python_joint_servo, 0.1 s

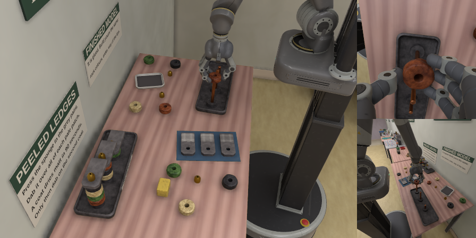R joints -22 19 -7 140 -1 25 -4, 389 92 174, 0 -1 -100, 99 16 0, 49, tips 0 -34 176, 30 25 177, 0 38 179, -30 25 177. Torso joints 912. Base. Camera 183 1253 1027, 22 -69 -69, -95 -32 2
arm.servo_j([-0.388, 0.328, -0.118, 2.439, -0.021, 0.439, -0.078])
arm.gripper.move(0.049)
arm.move_thumb(0.000, -0.034, 0.176)
arm.move_index(0.030, 0.025, 0.177)
arm.move_middle(0.000, 0.038, 0.179)
arm.move_ring(-0.030, 0.025, 0.177)
torso.move(0.912)
base.move(0.000, 0.000, 0.000)

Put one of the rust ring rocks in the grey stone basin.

arm.servo_j([-0.388, 0.328, -0.118, 2.441, -0.021, 0.438, -0.078])
arm.gripper.move(0.034)
arm.move_thumb(0.000, -0.024, 0.174)
arm.move_middle(0.000, 0.022, 0.176)
